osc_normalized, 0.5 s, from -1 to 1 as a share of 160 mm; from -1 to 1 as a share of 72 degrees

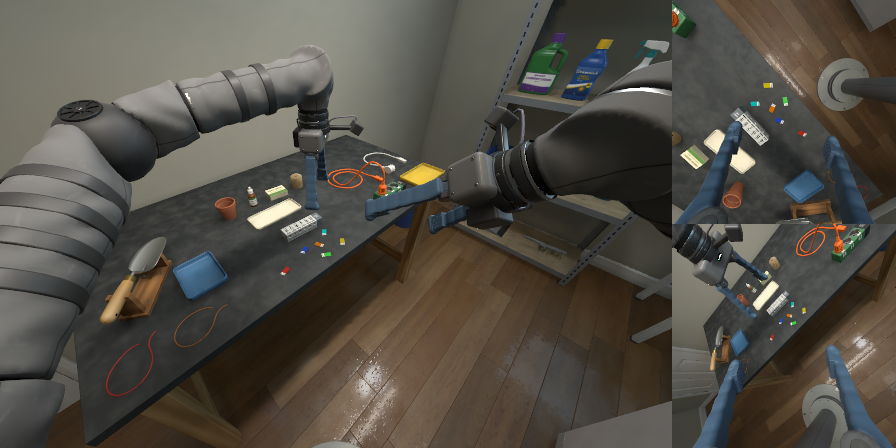R 420 -93 1185, 47 49 -73, 27 -87 -41, 124. L 622 84 1104, 0 0 -100, -100 9 0, 124. Camera 104 5 1435, 76 5 -65, 6 -100 0

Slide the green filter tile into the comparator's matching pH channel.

[0.000, 0.000, 0.000, 0.000, 0.000, 0.000, -1.00, -0.007, -0.029, -0.257, 0.000, 0.000, 0.022, -0.35]
